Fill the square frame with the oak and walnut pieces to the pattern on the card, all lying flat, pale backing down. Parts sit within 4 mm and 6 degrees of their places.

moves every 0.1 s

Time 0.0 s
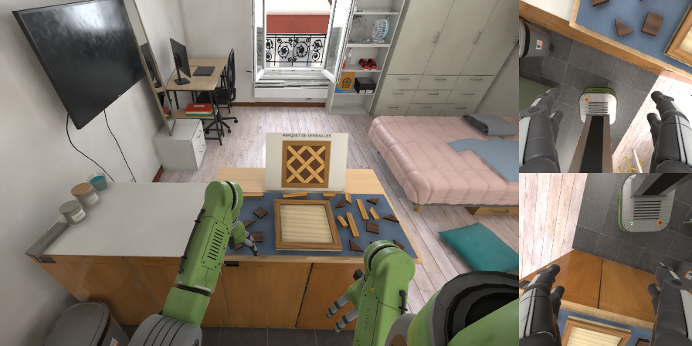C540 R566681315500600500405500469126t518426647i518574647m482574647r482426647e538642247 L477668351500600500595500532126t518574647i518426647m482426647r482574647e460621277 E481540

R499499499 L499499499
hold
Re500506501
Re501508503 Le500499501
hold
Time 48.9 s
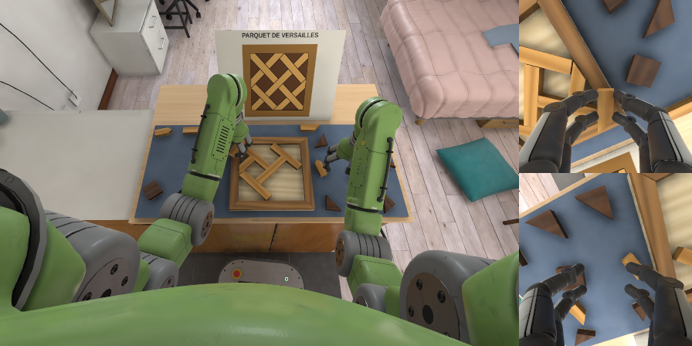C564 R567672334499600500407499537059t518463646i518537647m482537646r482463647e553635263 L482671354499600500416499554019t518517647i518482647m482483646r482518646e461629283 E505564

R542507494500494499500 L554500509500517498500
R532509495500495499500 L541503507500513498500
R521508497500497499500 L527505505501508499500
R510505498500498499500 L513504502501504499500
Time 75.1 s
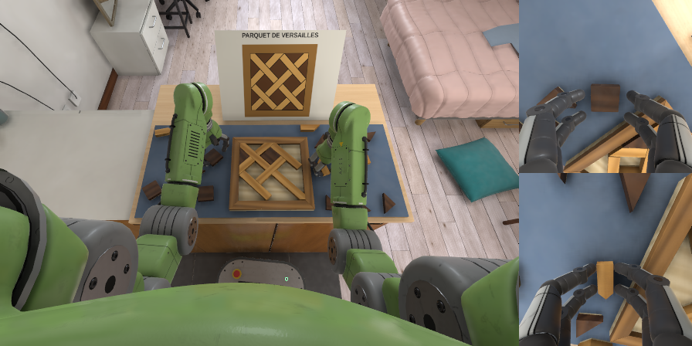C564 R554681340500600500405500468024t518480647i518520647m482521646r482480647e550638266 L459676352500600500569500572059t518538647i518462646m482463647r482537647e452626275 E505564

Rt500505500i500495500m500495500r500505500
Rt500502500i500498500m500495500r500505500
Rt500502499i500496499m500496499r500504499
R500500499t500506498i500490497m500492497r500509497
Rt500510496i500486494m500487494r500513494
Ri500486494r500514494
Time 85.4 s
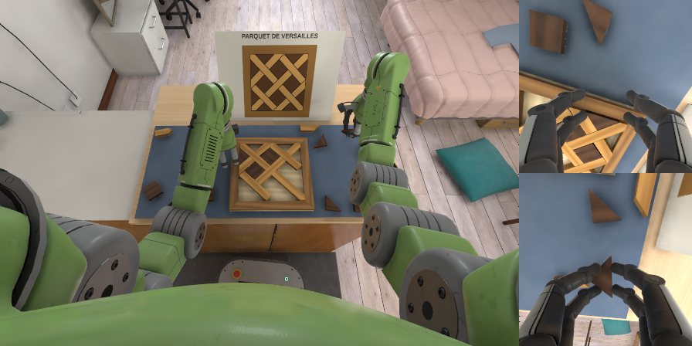C564 R576671370501600498489502599013t519486646i518515646m482516646r482486646e560622297 L470672349500600500461500592057t518537647i518463647m482464647r482536647e455630276 E505564

R432500488496504500500 L467500515501455501500
R432500488497504501500 L467499515501455500500
R432500489497504501500 L467499514500454500500
R433499489497504500500 L467499514500454500500
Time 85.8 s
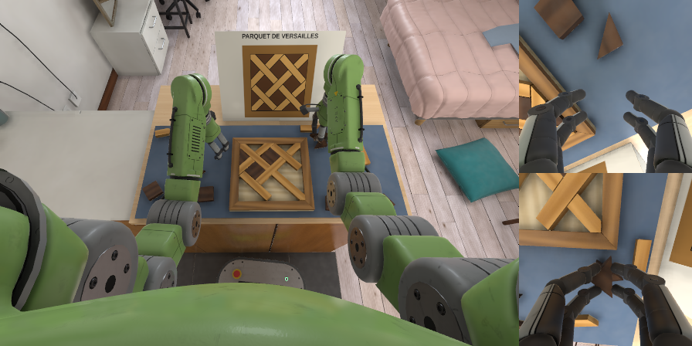C564 R548671366500600494494506600013t519486646i518515646m482516646r482486646e548625294 L457673355501600500412501548057t518537647i518463647m482464647r482536647e452631281 E505564

R438500489497504500500 L467499514500455501500
R445500490497503501500 L467499515501455501500
R459503492498502501500 L468499515501454501500
R473506494499502500500 L468499514500454500500
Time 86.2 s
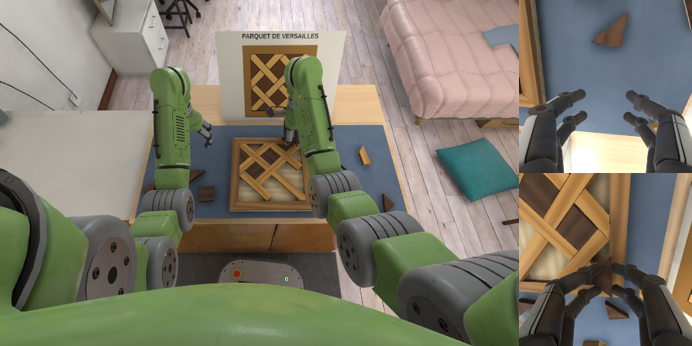C564 R525672362501600490499510600013t519486646i518515646m482516646r482486646e539625294 L443673362500600500402500483057t518537647i518463647m482464647r482536647e448631288 E505564

R487504496 L468499514500455500500
R496501498 L469499514500455501500
R500499499500500501500 L469498514501455501500
L468498514501454501500
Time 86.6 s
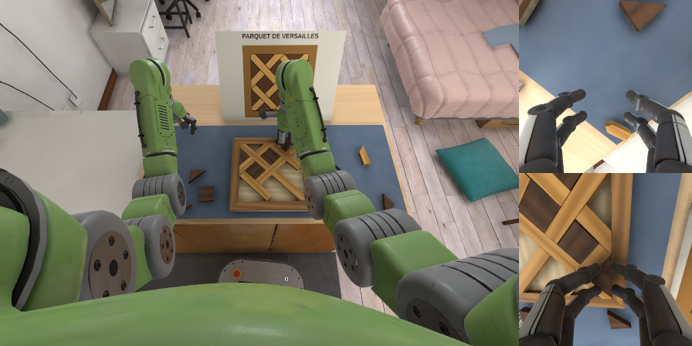C564 R521674362500599490500510599013t519486646i518515646m482516646r482486646e537625293 L429673369500600499433500425057t518537647i518463647m482464647r482536647e442629295 E505564

L468498514501454500500
L469499514501455500500
L471502513501459501500
L474506511500463501500
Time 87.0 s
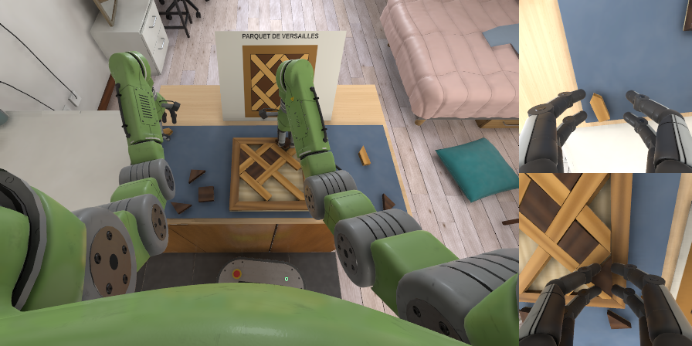C564 R521674362500599490500510599013t519486646i518515646m482516646r482486646e537625293 L415673375500600500492500400057t518537647i518463647m482464647r482536647e436625302 E505564

L481508508501471500500
L488508505501481500500
L494504502501490501500
L499501499
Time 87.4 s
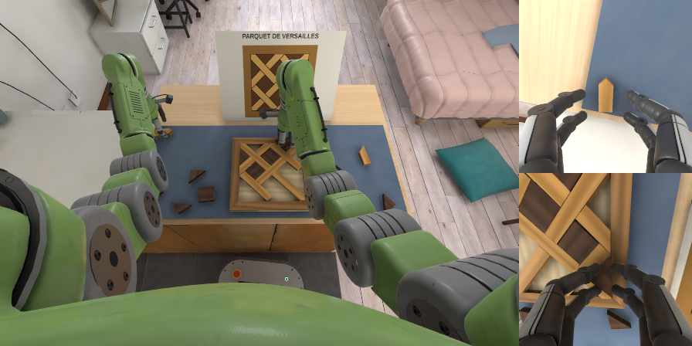C564 R522674362500599490500510599013t519486646i518515646m482516646r482486646e538625293 L409677378500600499523499403057t518537647i518463647m482464647r482536647e433622305 E505564

hold
hold
hold
hold
R502499498 L502498499
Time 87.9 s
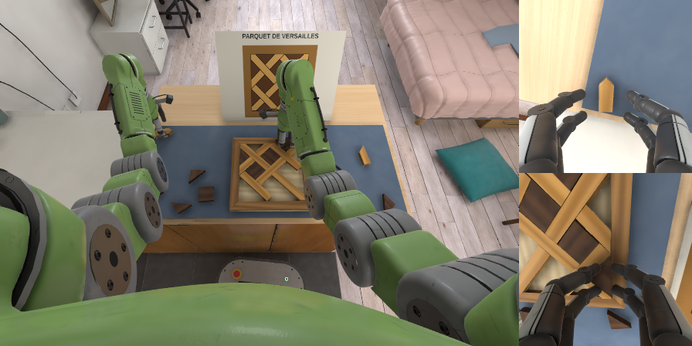C564 R521674362500599490500510599013t519486646i518515646m482516646r482486646e537625293 L409677378500600500524500403057t518537647i518463647m482464647r482536647e433622304 E505564

R503499498
hold
hold
hold
R501500499i501487495m501488495r501512495
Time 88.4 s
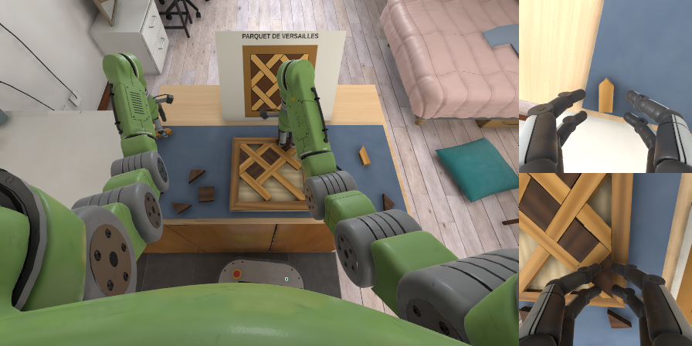C564 R522674361500599490500510599013t519486646i518515646m482516646r482486646e538625293 L409677378500600500523500403057t518537647i518463647m482464647r482536647e433622304 E505564

R501502499
R501503498
R502504498
R502504498
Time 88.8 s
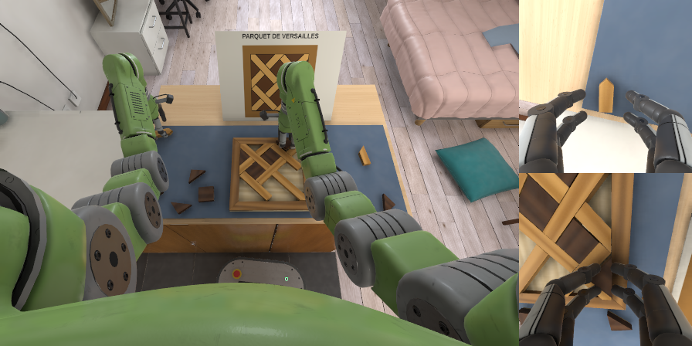C564 R522675361500599490500510599013t519486646i518515646m482516646r482486646e538625293 L409677378500600500523500403057t518537647i518463647m482464647r482536647e433622304 E505564

R501503498
R500502498
R501501498
R501501498
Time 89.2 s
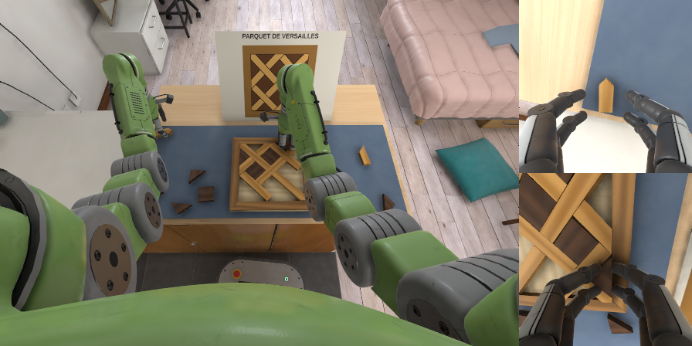C564 R522677361500599490500510599013t519486646i518515646m482516646r482486646e538626293 L409677378500600500523500403057t518537647i518463647m482464647r482536647e433622304 E505564

hold
Rt499507498i501487495m501488495r501512495
Ri501487495m501488495r501512495
Ri501487495m501488495r501513495
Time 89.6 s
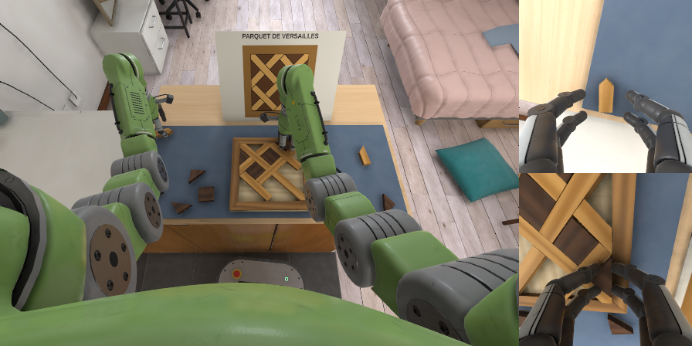C564 R522677361500599490500510599013t519486646i518515646m482515646r482486646e538626292 L409677378500600500523500403057t518537647i518463647m482464647r482536647e433622304 E505564

Rt500504499i501494498m501494498r501507498
R501498499t500500499i500500501m500500501r500501500
Rt500499499i500501500m500501500r500499500
R501497499t500498500i500502500m500501500r500499500
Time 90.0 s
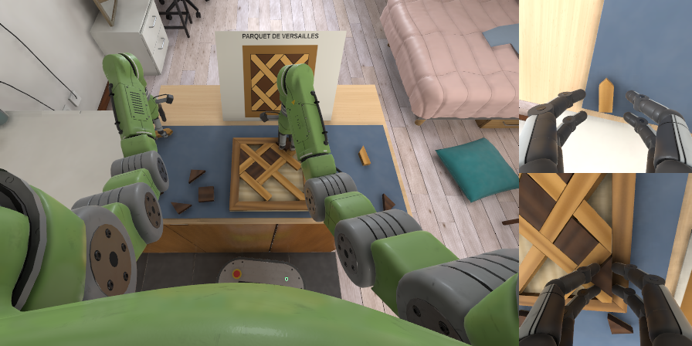C564 R522677361500599490500510599015t519485646i518516647m482517647r482484647e538626292 L409677378500600500523500403057t518537647i518463647m482464647r482536647e433622304 E505564

R501496498t500498500i500502499m500502499r500498499
R501494498t500498500i500503499m500503499r500497499
R505493502501500500500t500491500i500507500m500508500r500490500
R511490509r500492500
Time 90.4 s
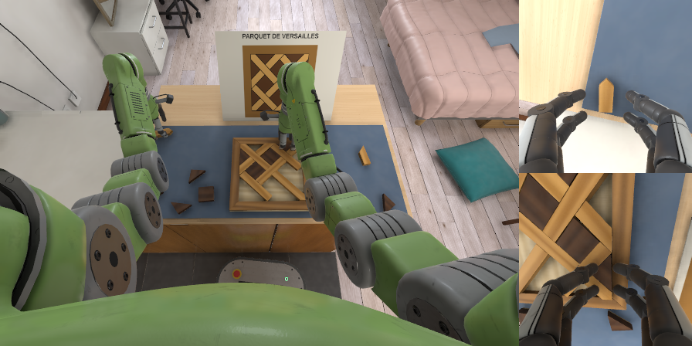C564 R523675362500600490500510600023t519481646i518520646m482520646r482481646e538626293 L409677378500600500523500403057t518537647i518463647m482464647r482536647e433622304 E505564

R520491518503500500500
R530495526504500500500r500498500
R535500531505500500500
R536504532505500500500i500501500
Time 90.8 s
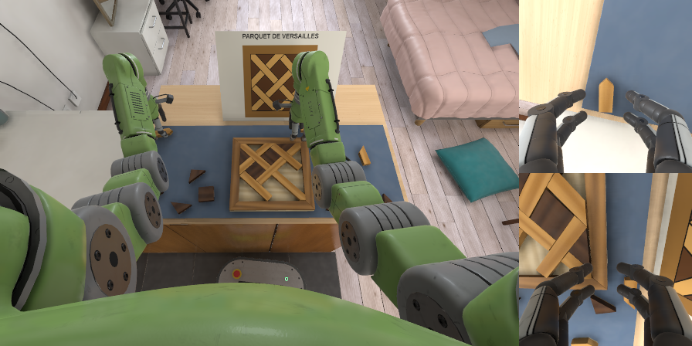C564 R534673372500600495500505600034t519475646i518524647m482525646r482475646e542621299 L409677378500600500523500403057t518537647i518463647m482464647r482536647e433622304 E505564

R531508527505500500500
R523509520504500500500
R513506511503500500500
R506502504
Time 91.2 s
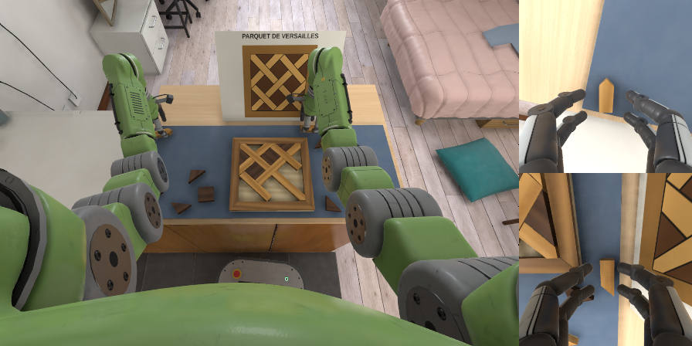C564 R543676381500600499500501600034t519475646i518525647m482525646r482475646e546616304 L409677378500600500523500403057t518537647i518463647m482464647r482536647e433622304 E505564

R502500499
hold
hold
R501503499
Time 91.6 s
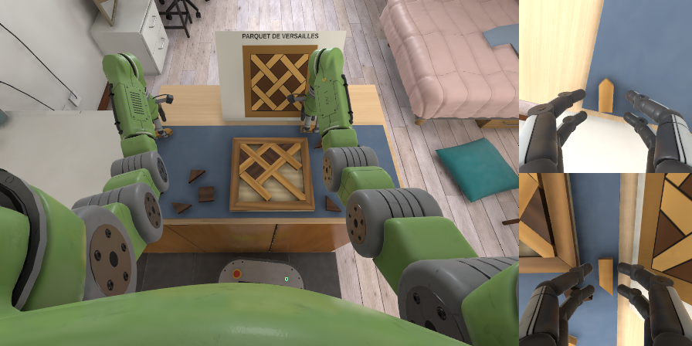C564 R544677382500600500500500600034t519475646i518525647m482525646r482475646e546616304 L409677378500600500523500403057t518537647i518463647m482464647r482536647e433622304 E505564

R501507499
R501509498
R500508498
R500507498
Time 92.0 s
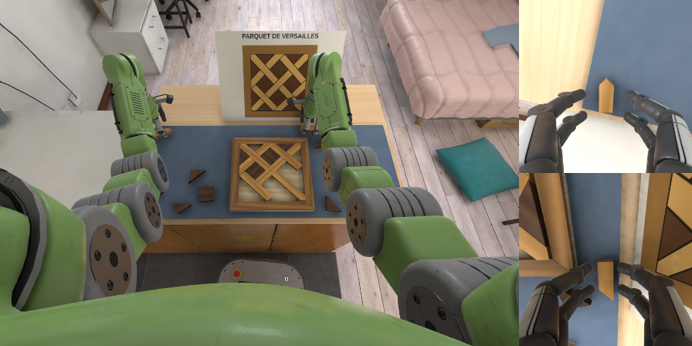C564 R544680382500600500500500600034t519475646i518525647m482525646r482475646e546616304 L409677378500600500523500403057t518537647i518463647m482464647r482536647e433622304 E505564

R500505499
hold
R501500498
hold
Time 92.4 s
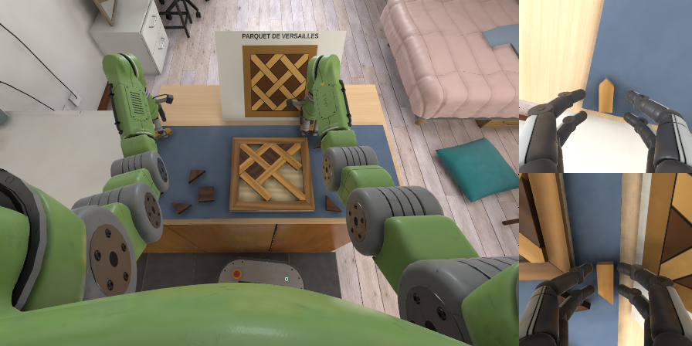C564 R544682382500600500500500600034t519475646i518525647m482525646r482475646e546616304 L409677378500600500523500403057t518537647i518463647m482464647r482536647e433622304 E505564

hold
Rt499502500i500497500m500498500r500502500
Rt499504500i500495500m500496500r500505500
Rt500504500i500495500
Rt500504500i500495500m500496500r500505500
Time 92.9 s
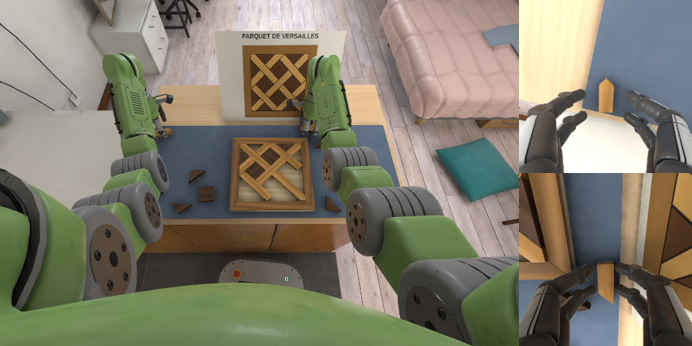C564 R544682382500600500500500600027t518478646i518521647m482522646r482478646e546616304 L409677378500600500523500403057t518537647i518463647m482464647r482536647e433622304 E505564

Rt500504500i500495500m500496500r500505500
Rt500504500i500495500m500496500
Rt500502500i500499500m500496500r500505500
Ri500496498m500498499r500503499
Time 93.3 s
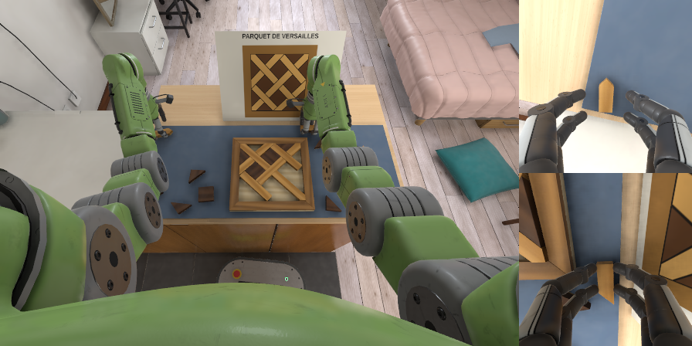C564 R544682382500600500500500600022t518481647i518519647m482519647r482482647e546616304 L409677378500600500523500403057t518537647i518463647m482464647r482536647e433622304 E505564

Rt500505498i500491497m500493498r500508497
Rt500509497i500486495m500488496r500513495
R501498499i500486495m500487496r500513495
R501491499
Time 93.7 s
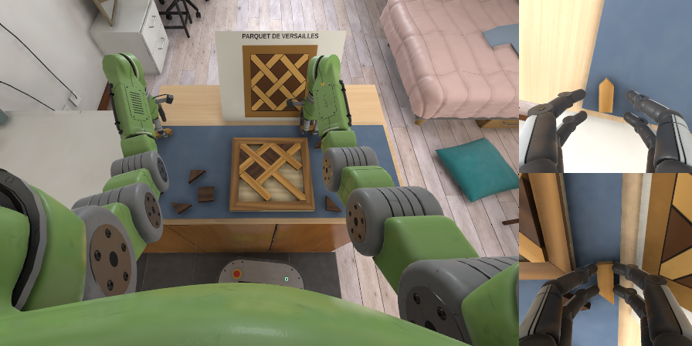C564 R544682382500600500500500600020t518482646i518517646m482518646r482483646e546616304 L409677378500600500523500403057t518537647i518463647m482464647r482536647e433622304 E505564

R500483497501499500500
R498478489501496500500m500489496 L501498498
R496477479500492500500
R492483466499486500500
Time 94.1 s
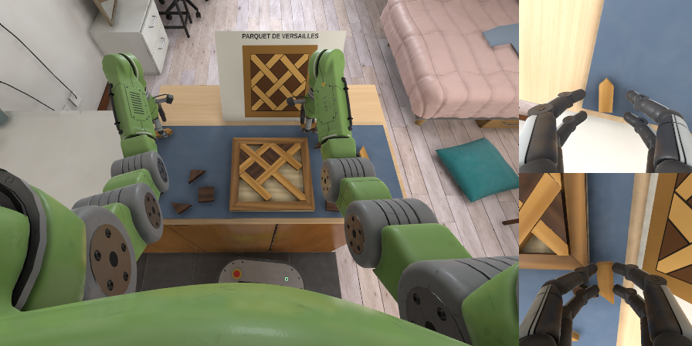C564 R542673376500600501492499600020t518482646i518517646m482518646r482483646e546620300 L409677378500600500523500403057t518537647i518463647m482464647r482536647e433623304 E505564

R488491456499481500500
R486498449499478500500
R485500445499476500500
R485500443499475500500
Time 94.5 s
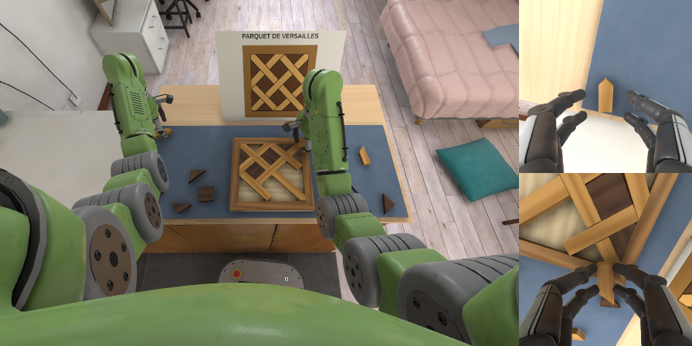C564 R536672355500600502461498592020t518482646i518517646m482518646r482483646e544632283 L409677378500600500523500403057t518537647i518463647m482464647r482536647e433622304 E505564

R485500444498476500500
R486501448498478500500
R488502454498480500500
R491505464499484500500
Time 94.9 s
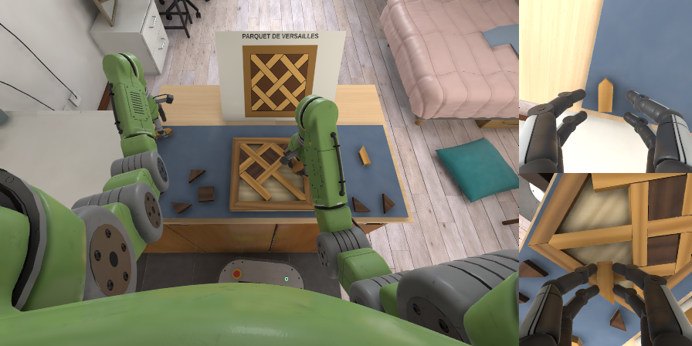C564 R530672335500600501435499576020t518482646i518517646m482518646r482483646e544637265 L409677378500600500523500403057t518537647i518463647m482464647r482536647e433622305 E505564

R494507475499489500500
R497506487
R499503496499498500500
hold
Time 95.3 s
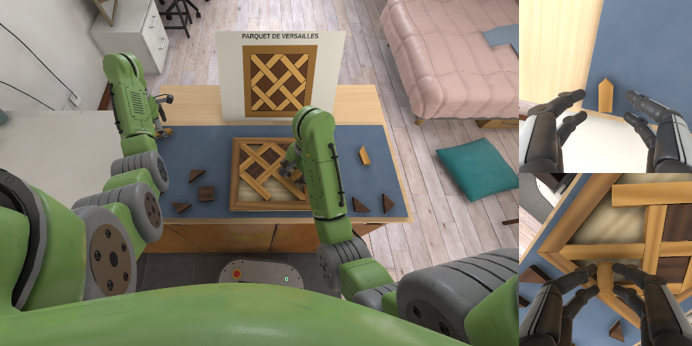C564 R529674331500600500429500571020t518482646i518517646m482518646r482483646e544639260 L409677378500600500523500403057t518537647i518463647m482464647r482536647e433622305 E505564

hold
Lt500497500i500503500m500503500r500497500
R501499498500502500500 L501499498t500491500i500508500m500509500r500491500
R501499499501503500500 L501500499t500498500i500502500m500503500r500497500
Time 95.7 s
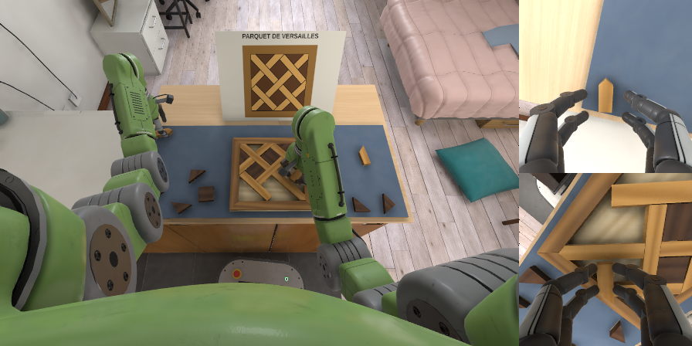C564 R529674330500600500431500572020t518482646i518517646m482518646r482483646e544639260 L409677378500600500523500403048t518532647i518468647m482469647r482532647e433622305 E505564

R501501499 L501502499500501500500t500494498i500508498m500509498r500492498
R501503499 L501504499t500496500i500504500m500504500r500496500
R501503499 L501505499t500495500i500505500m500505500r500495500
R501502499 L501504499t500496501i500504501r500497501
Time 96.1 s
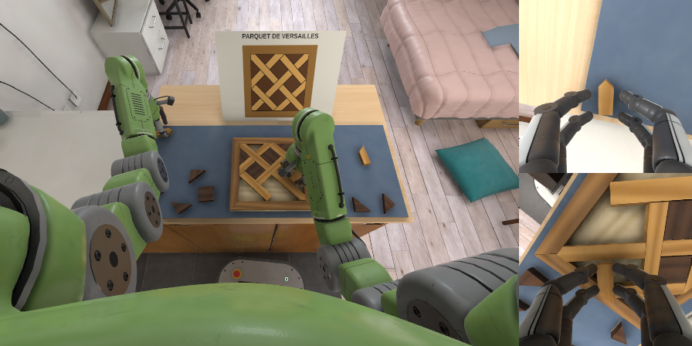C564 R529675330500600501431499573020t518482646i518517646m482518646r482483646e545640259 L409679378500600500523500403038t518527647i518472646m482474647r482527646e433623305 E505564

R501501499 L501504499t500497499i500505499m500505499r500495499
R500502499 L501505499t500499500i500501500m500501500r500499500
R500503499 L501505498i500501500
R499503499 L501504498i500499501
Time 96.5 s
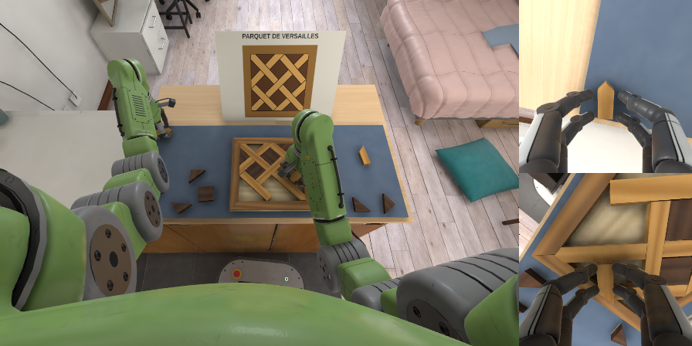C564 R529676330500600501431499573020t518482646i518517646m482518646r482483646e545640259 L410681378500600500523500403034t518525647i518475646m482476646r482525646e433623305 E505564

R500502499 L500503499
Lm500499500
R501501499
R501502499
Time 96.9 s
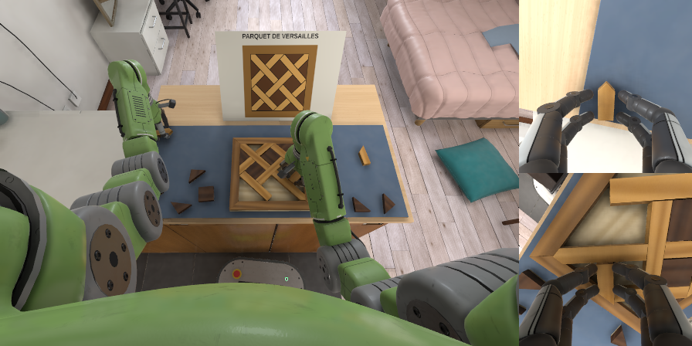C564 R529677330500600501431499573020t518482646i518517646m482518646r482483646e545641259 L409682378500600500523500403035t518526647i518474647m482475647r482525646e433623305 E505564

hold
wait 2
Rt500505498i500493498m500493498r500507498 Lt500495500i500506500m500505500r500495500
R501498499t500501500i500499500m500499500r500501500
Rt500499500i500501500m500501500r500499500 Lt500495500i500506500m500505500
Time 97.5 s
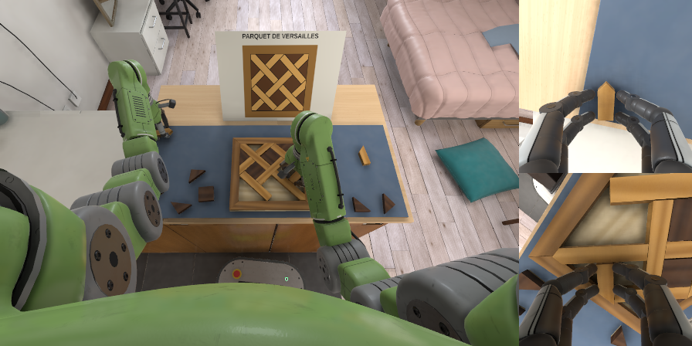C564 R529677330500600501431499573021t518481646i518518647m482519646r482482647e545641259 L409682378500600500523500403028t518522647i518478647m482478647r482522646e433623305 E505564

R501497499t500498500i500501500m500502500r500499500 Lt500495500i500506500m500505500r500495500
R501495499t500498500i500502500m500502500r500498500 Lt500495500i500506500m500505500r500495500
R501492500t500497500i500502500m500502500r500497500 Lt500499500i500501500m500505500r500495500
R504490503500499500500t500497500i500503500m500503500r500497500 Lt500497499i500505498m500503499r500497499
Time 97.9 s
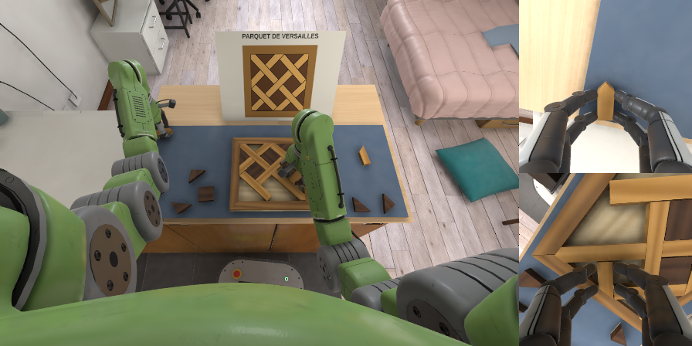C564 R529675331500600501431499573025t518479647i518520647m482521647r482480647e545640259 L409682378500600500523500403021t518519647i518481648m482481647r482519647e433623305 E505564

R507489508500498500500i500504500r500496500 L501497499t500494497i500510496m500508497r500492497
R512492514500497500500 L501491499t500490496i500515494m500513495r500487495
R516497519500497500500m500501500 L502483498500501500500m500513495r500487495
R519499523500496500500 L508478493500507500500
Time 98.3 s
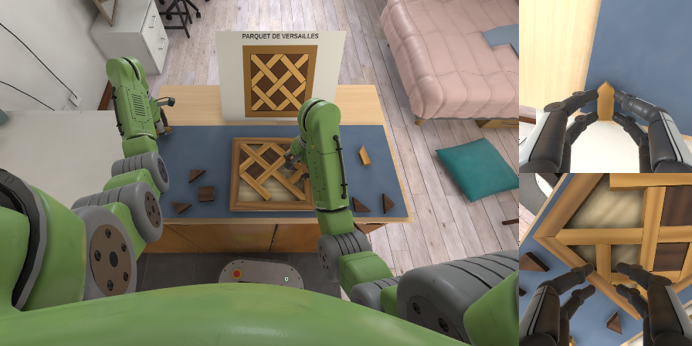C564 R533673337500600501429499570031t518476647i518524647m482523647r482476647e545637265 L410679378500600500522500402019t518518646i518483647m482482646r482518646e433623304 E505564

R519499525500495500500 L516477487500514500500
R520498526500495500500 L527483479500524500500
R520499525500496500500 L535491472499532500500
R520499525501496500500 L541497467499538500500
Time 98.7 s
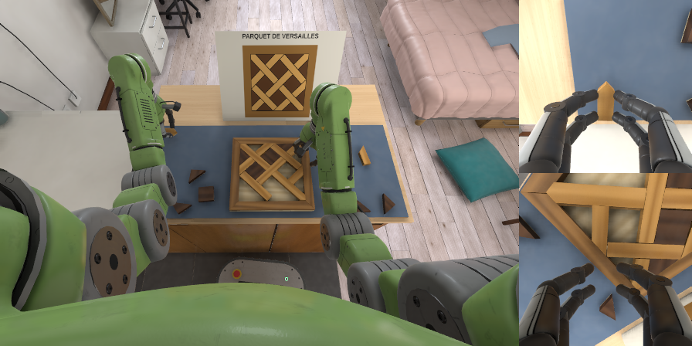C564 R541673348500600500424500565032t518476647i518524647m482524647r482476647e547635275 L420672370500600501490501400019t518518646i518483646m482482646r482518646e438628297 E505564

R520499525501495500500 L544499466499541500500
R520498525501495500500 L546500465499542500500
R520499525501496500500 L546500464499542500500
R518503523501496499500 L545500464499542500500
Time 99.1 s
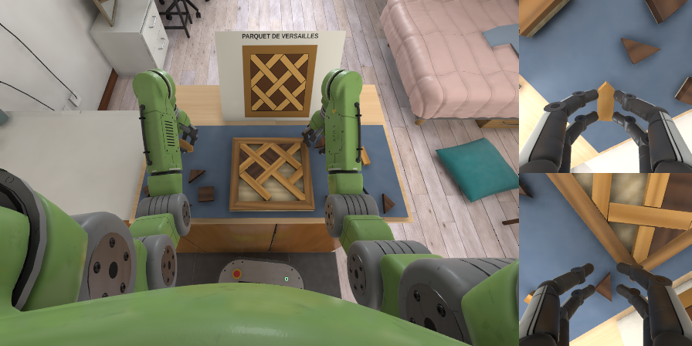C564 R550673359499600500420500560032t518476647i518524647m482524647r482476647e549630285 L438672356500600501436501423019t518518646i518483646m482482646r482518646e447634282 E505564

R516506520501496499500 L545500465498542500500
R512508515501497500500 L546500465498542500500
R508508510501498500500 L546501466499543499500
R503506504 L546501473499543499500
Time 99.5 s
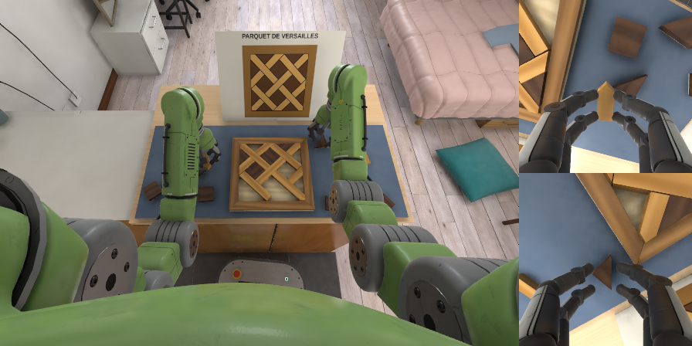C564 R555676366500600499417500556032t518476647i518524647m482524647r482476647e551627290 L457672342500600501403500474019t518518646i518483646m482482646r482518646e452635268 E505564

L548500479499543500500
L547500472499542500500
R500499499 L545500460499541499500
L539500457499539499500
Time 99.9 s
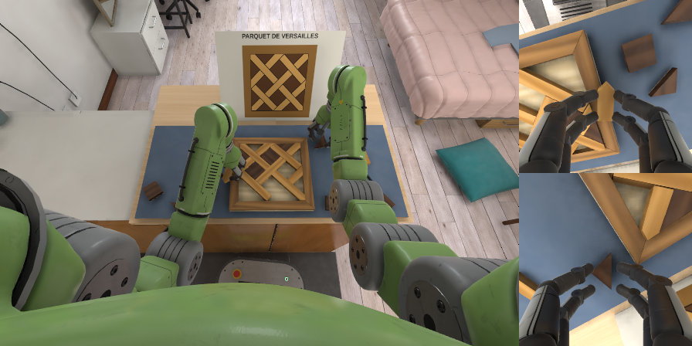C564 R555677367500600500417500556032t518476647i518524647m482524647r482476647e551628290 L476672329499600500406499535019t518518646i518483646m482482646r482518646e453634259 E505564

L533500461500534499500
L525504472500526499500
L518507482499518499500
L510506492499509500500
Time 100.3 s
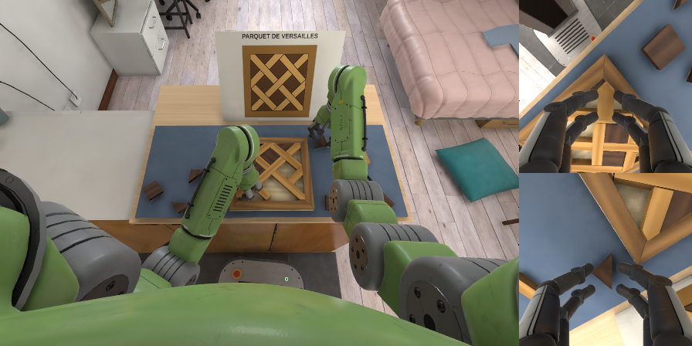C564 R555677367500600500417500556032t518476647i518524647m482524647r482476647e551628291 L487673318500600501427499569019t518518646i518483646m482482646r482518646e452634253 E505564

hold
hold
L499499499500500499500
hold
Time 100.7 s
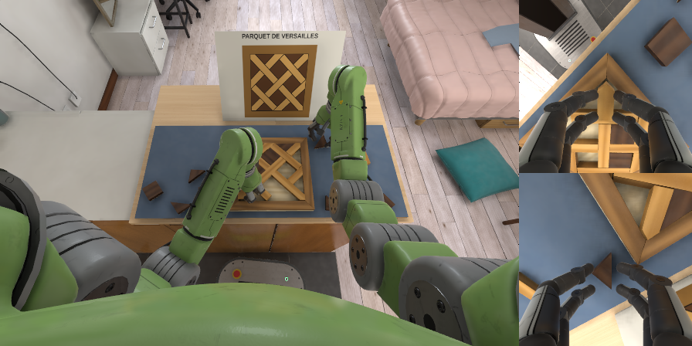C564 R555677367500600500417500556032t518476647i518524647m482524647r482476647e551628291 L488674317500600500429500570019t518518646i518483646m482482646r482518646e452635253 E505564

hold
L500500499
hold
hold
R499499500
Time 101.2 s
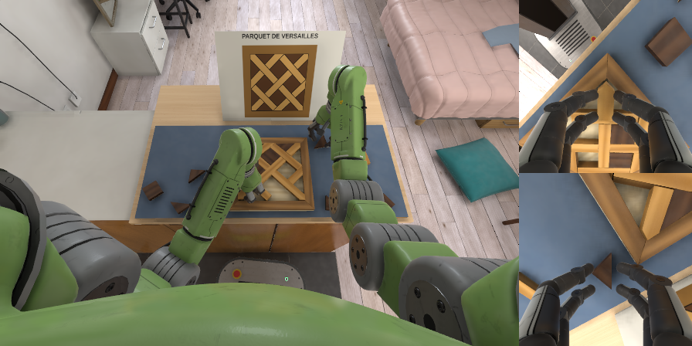C564 R555677367500600500417500556032t518476647i518524647m482524647r482476647e551628291 L488674317500600500429500570019t518518646i518483646m482482646r482518646e452635253 E505564

hold
hold
hold
R500501499
R500503499 L500501499
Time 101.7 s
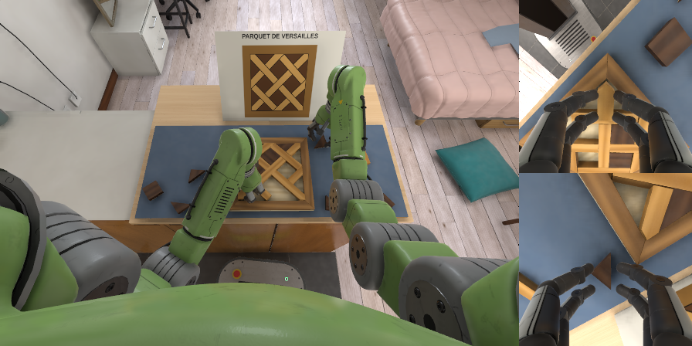C564 R555677367500600500417500556032t518476647i518524647m482524647r482476647e551627291 L488674317500600500429500570019t518518646i518483646m482482646r482518646e452635253 E505564

R500505499 L500502499
R500505499 L500502499
R499505499 L500502499
R500505499 L500502499
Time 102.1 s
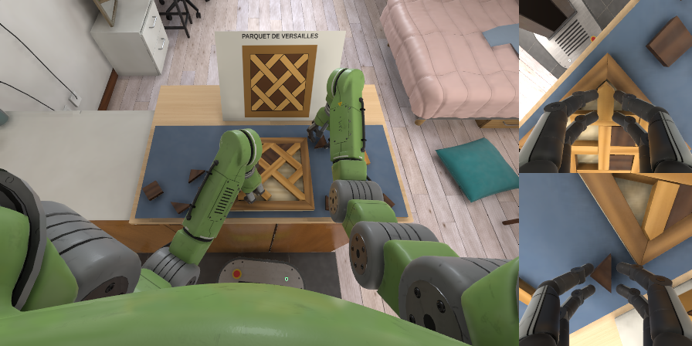C564 R555680367500600500417500556032t518476647i518524647m482524647r482476647e551628291 L488675317500600500429500570019t518518646i518483646m482482646r482518646e452635253 E505564

R500505498 L500503499
R500505498 L500503499
R500505499 L500504500
hold
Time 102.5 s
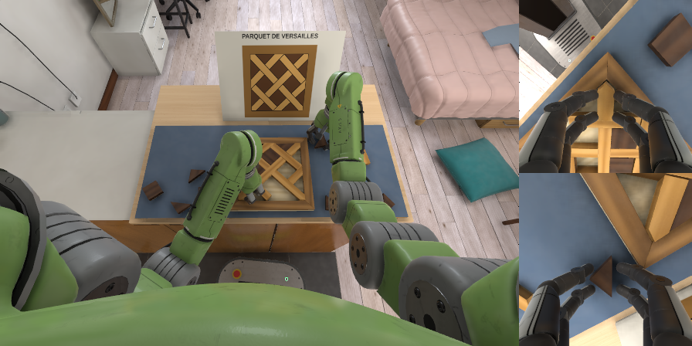C564 R555682367500600500417500556032t518476647i518524647m482524647r482476647e551628290 L489677317500600500429500570019t518518646i518483646m482482646r482518646e452636253 E505564

hold
L500500499
L500502498
hold
